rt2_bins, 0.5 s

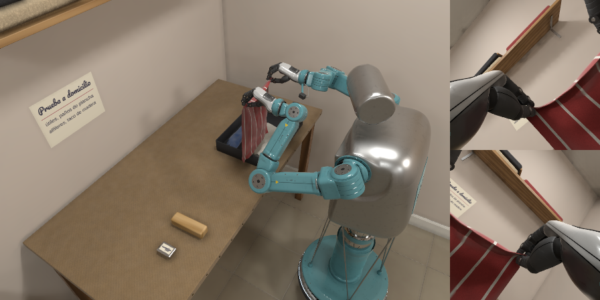R 540 -104 1236, 78 0 -62, 62 0 78, 0, tips 15 41 123, 22 53 125, 5 52 124. L 539 101 1236, 79 0 -62, -62 0 -79, 0, tips 16 -37 126, 22 -50 125, 4 -49 126. Base. Camera -33 1052 2006, 43 -59 -68, -83 -55 -6

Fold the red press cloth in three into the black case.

0 128 128 128 128 128 128 255 128 128 128 128 128 128 128 128 128 128 128 128 128 128 128 255 128 128 128 128 128 128 128 128 128 139 33 128
